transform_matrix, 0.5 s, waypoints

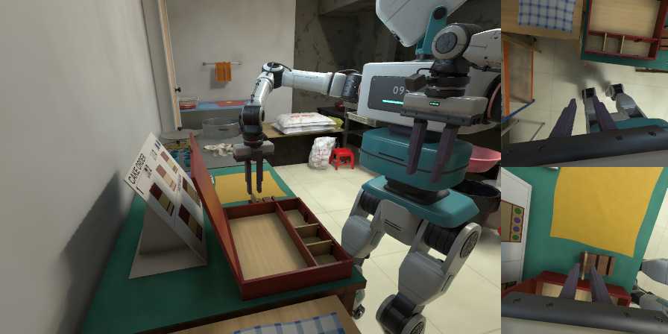R 467 -261 853, 0 0 -100, -98 19 0, 24. L 270 160 1029, 0 0 -100, 0 -100 0, 40. Base. Camera 844 429 1260, -43 -82 -38, -88 48 -2
right matrix: -0.191 -0.982 0.000 0.467 -0.982 0.191 0.001 -0.261 -0.001 0.000 -1.000 0.853; gripper: 0.024
left matrix: 1.000 0.001 -0.001 0.270 0.001 -1.000 -0.001 0.160 -0.001 0.001 -1.000 1.029; gripper: 0.040
base: 0.000 0.000 0.000

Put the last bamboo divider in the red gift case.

right matrix: -0.190 -0.982 0.000 0.467 -0.982 0.190 0.001 -0.260 -0.001 0.000 -1.000 0.821
left matrix: 1.000 0.001 -0.002 0.270 0.001 -1.000 -0.001 0.160 -0.002 0.001 -1.000 1.029
